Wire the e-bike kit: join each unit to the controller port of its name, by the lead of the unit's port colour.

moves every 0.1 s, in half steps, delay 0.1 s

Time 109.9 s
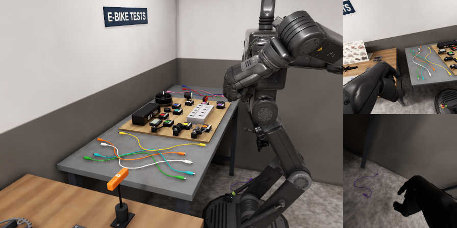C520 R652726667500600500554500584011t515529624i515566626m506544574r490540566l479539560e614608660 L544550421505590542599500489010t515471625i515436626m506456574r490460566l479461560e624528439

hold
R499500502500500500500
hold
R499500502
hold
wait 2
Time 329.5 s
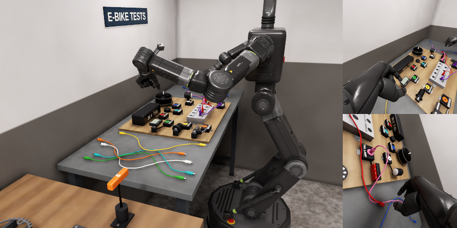C520 R564623728484591538408500461010t515529624i515564625m507544574r490540566l479539560e659539733 L480574548545582535563500422010t515471625i515436626m506456574r490460566l479461560e543561494

R502570530518480509500
R503538514508488505500
R501514506503496502500
hold
hold
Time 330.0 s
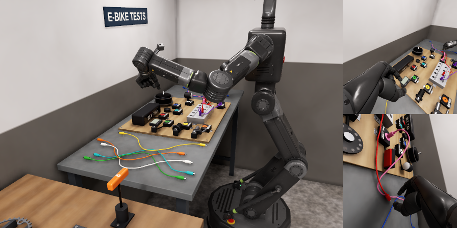C520 R564633732476587543412500452010t515529624i515564625m507544574r490540566l479539560e656542734 L480574548545582535563500422010t515471625i515436626m506456574r490460566l479461560e543561494

hold
R503510499509502504500
R505522496516502508500
R507532493520502513500
R504534493524504518500
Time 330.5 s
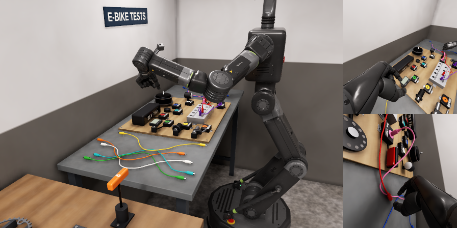C520 R564636731473582551412500453010t515529624i515564625m507544574r490540566l479539560e656545733 L480574548545582535563500422010t515471625i515436626m506456574r490460566l479461560e543561494

R505540492528504520500
R501534491521502516500
R500524496
hold
R500504500
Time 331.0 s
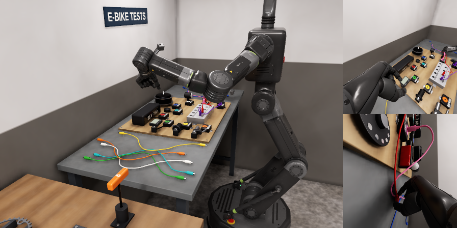C520 R564643730467572561411498454010t515529624i515564625m507544574r490540566l479539560e653553733 L480574548545582535563500422010t515471625i515436626m506456574r490460566l479461560e543561494

hold
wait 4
R501498503
hold
hold
hold
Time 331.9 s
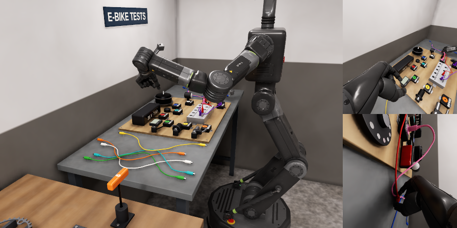C520 R564643731467572561411498454010t515529624i515564625m507544574r490540566l479539560e653553733 L480574548545582535563500422010t515471625i515436626m506456574r490460566l479461560e543561494

Rt499504500i500496500
hold
Rt500504500i501495500
Rt500504500i500495500
Rt500504500i500495500
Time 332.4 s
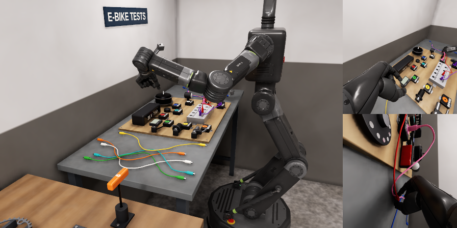C520 R564643731467572561411498454004t515533624i516559626m507544574r490540566l479539560e653553733 L480574548545582535563500422010t515471625i515436626m506456574r490460566l479461560e543561494

Rt501500500i500499500
Rt501510497i502489496m500500499r500500499l500500499
R502498501t503521491i504479490m500500497r500500497l500500497
Rt504530486i506472485
Rm500500497r500500497l501500497
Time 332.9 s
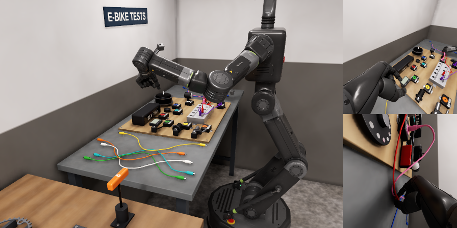C520 R565643731467572561411498454000t515536624i516556625m507544572r490540564l479539557e653552733 L480574548545582535563500422010t515471625i515436626m506456574r490460566l479461560e543561494

Rm500500497r500500497l501501497
Rt503528487m500500497
Rm500500497r500500497l500500498
Rm500500497l500500498
Rm500500497r500501497l500500498
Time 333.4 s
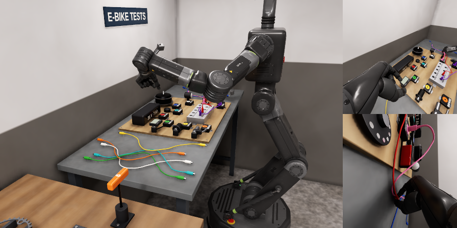C520 R565643731467572561411498454000t515536624i516556625m507544567r490540560l479540554e653552733 L480574548545582535563500422010t515471625i515436626m506456574r490460566l479461560e543561494

hold
Rm500500497r500501498l500501498
hold
hold
Rt502516494i503484494
Rt500502500i500498500m500500501l500500501
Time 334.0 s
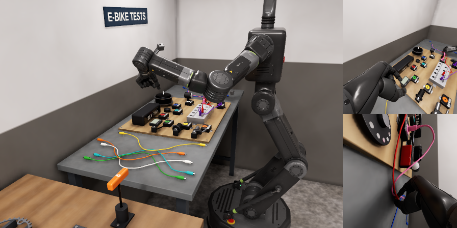C520 R565643731467572561411498454000t515536624i516556625m507544564r490541557l478541551e653552733 L480574548545582535563500422010t515471625i515436626m506456574r490460566l479461560e543561494

Rt500499500i500501500
Rt500498500i500501499
Rt500499499i500501499
Rt500498500i499502500
R500498500t500498500i499502500
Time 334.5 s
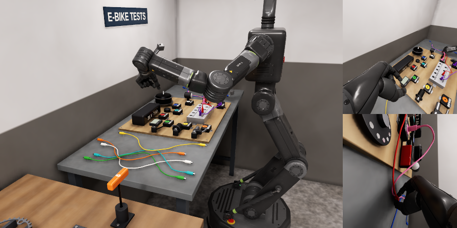C520 R565643731467572561411498454004t515533624i516559625m507545565r490541557l478541552e653552733 L480574548545582535563500422010t515471625i515436626m506456574r490460566l479461560e543561494

hold
R500500500i500502500m500499503r500499502l500500502
R500502500m500499505r500499506l501497503
R500504500i500502500l501497504
Rl501499503
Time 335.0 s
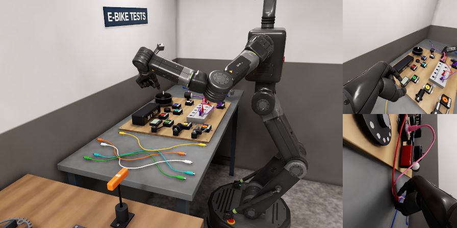C520 R564644731467572561411498454007t515531624i516562625m507543569r490540562l479538555e653553733 L480574548545582535563500422010t515471625i515436626m506456574r490460566l479461560e543561494

Rm499500502r500500502l500500502
Rm499500502r500500502
Rm500500502l500500501
Rm500500504r500500502l500501503
Rt500503501i500497501
hold
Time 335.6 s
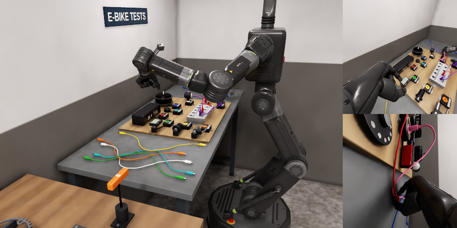C520 R564644731467572561411498454007t515531624i516563625m506543573r490540565l478539559e653553733 L480574548545582535563500422010t515471625i515436626m506456574r490460566l479461560e543561494

Rt500504500i500496500
Rt500506500i500494500
Rt500502500i500494500
Rt501506498i501493498
Rt503520493i504480492m500500497r500500498l501500498
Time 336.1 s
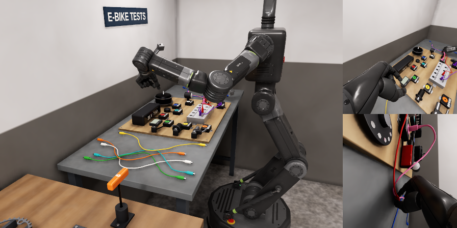C520 R564644731467572561411498454002t514534625i516559627m506543574r490540566l478539560e653553733 L480574548545582535563500422010t515471625i515436626m506456574r490460566l479461560e543561494

Rt504531487i506471486r500500497
Rt505534485i506468484m500500497l501500497
Rt505533485i505468483m500500497r500500497
Rm500500497r500500497l500500497
Rm500500497
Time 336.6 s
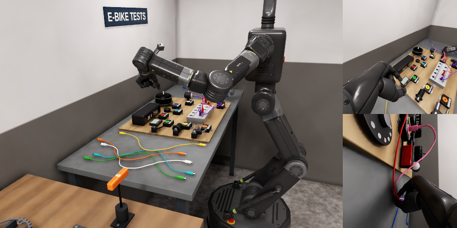C520 R564644731467572561411498454000t513536625i516557626m506543570r491540562l479539557e653553733 L480574548545582535563500422010t515471625i515436626m506456574r490460566l479461560e543561494

Rm500500497r500500497l500500498
Rm500500497l500501498
Rm500500497r499501497l500501498
hold
Rm500500497l500501498
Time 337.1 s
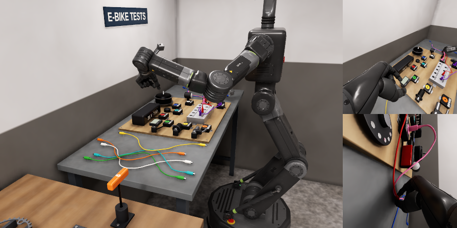C520 R564644731467572561411498454000t513536625i516557626m506544565r490541558l478541553e653553733 L480574548545582535563500422010t515471625i515436626m506456574r490460566l479461560e543561494

hold
Rm500501498r500501499
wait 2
R501476498r500502499
R500452496498502499500
R497420486494506498500
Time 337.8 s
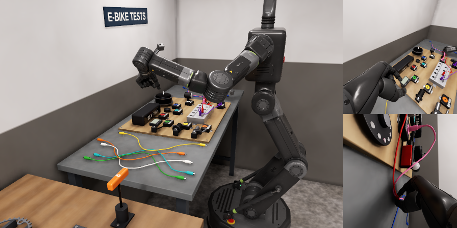C520 R565641731467572561411498454000t513536625i516557626m506545563r490542556l478541551e655550733 L480574548545582535563500422010t515471625i515436626m506456574r490460566l479461560e543561494

R494400472487510494500
R493382460482514491500
R490372449478516490500
R491368440473516490500
R492370435472516489500
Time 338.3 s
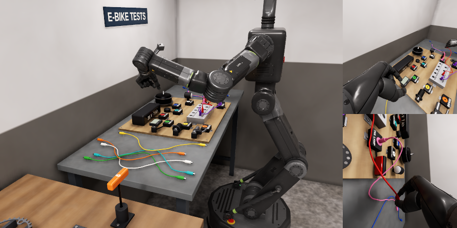C520 R563616722477581554407497464000t513536625i516557626m506545563r490543556l478541551e661539733 L480574548545582535563500422010t515471625i515436626m506456574r490460566l479461560e543561494

R492376431472516489500
R491378425473518490500
R489380421472518492500
R485386419472518492500e431510518
R474396412469518492500e395508518
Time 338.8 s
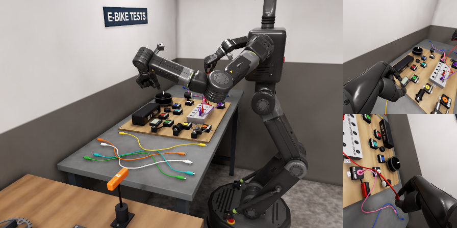C520 R561586704490592537402498478000t513536625i516557626m506545563r490543556l478541551e654539734 L481574548545582535563500422010t515471625i515436626m506456574r490460566l479461560e543561494

R459408405468520494500
R445428398468520494500
R431444396469520497500
R419464393471518498500
R412480393471518498500
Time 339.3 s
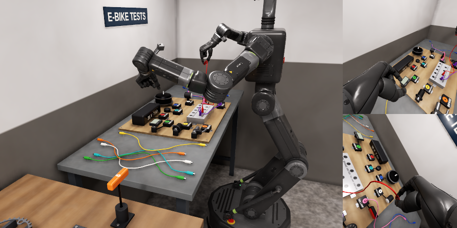C520 R549568679498599513400499494000t513536625i516557626m506545563r490543556l478541551e618540734 L480574548544582535563500422010t515471625i515436626m506456574r490460566l479461560e542562494

R408492396472518499500
R409496398473518502500
R410498397472518503500
R410500397472518503500
R410500397472518506500e408514424
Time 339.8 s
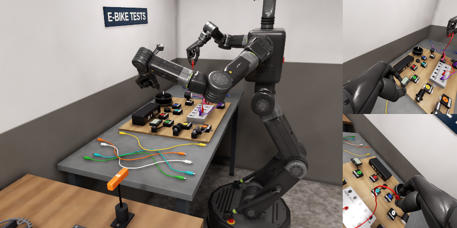C520 R526566652499599490400500510000t513536625i516557626m506545563r490543556l478541551e586544719 L480574548545582535563499422010t515471625i515436626m506456574r490460566l479461560e542562494

R410500399472518506500e419514422
R409500398472516506500e426514419
R409502398472516506500
R410504399473518509500
R410508404472520510500
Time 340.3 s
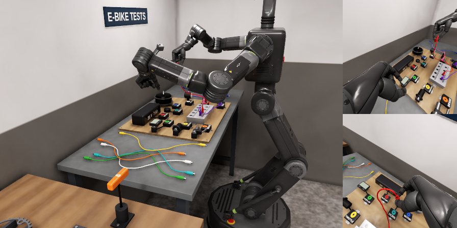C520 R503567626493595469403501524000t513536625i516557626m506545563r490543556l478541551e568547698 L480574548545582535563499422010t515471625i515436626m506456574r490460566l479461560e543562494

R408530417472524510500
R413556439474526512500
R440588490482528510500e502558468
R469608537488526507500e525568506
R493620574494522506500e541568536
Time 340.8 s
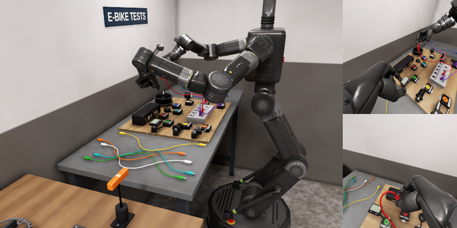C520 R484579611479586454410501543000t513536625i516557626m506545563r490543556l478541551e564559686 L480574547545582535563500422010t515471625i515436626m506456574r490460566l479461560e543561494

R505622581496518502500e548568540
R508624576499516502500e547564530
R507626564500516500500e542562515
R504620545502512501500e534556503
R502606534502510501500e527546496
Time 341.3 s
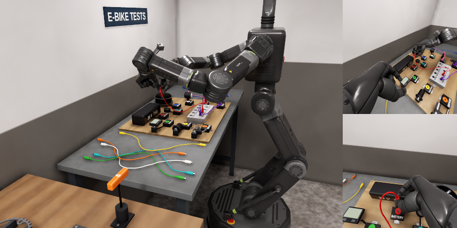C520 R483609628471585456417501556000t513536625i516557626m506545563r490543556l478541551e575574692 L480574548545582535563500422010t515471625i515436626m506456574r490460566l479461560e543561494

R502580523500506500500
R502554516500506500500
R502526508
hold
hold
